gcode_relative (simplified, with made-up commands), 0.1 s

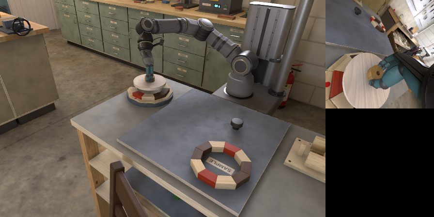R 444 -272 91, 1 0 -100, 70 71 1, 36, tips 14 14 105, 17 63 105, 3 62 105. Base. Camera 1136 350 535, -66 -52 -55, -63 78 1

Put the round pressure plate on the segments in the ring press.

G91 G1 X-0.6 Y-0.1 Z-2.5 A0.0 B0.0 C0.0 S21.0
M100 (thumb) -1.5 0.0 0.0
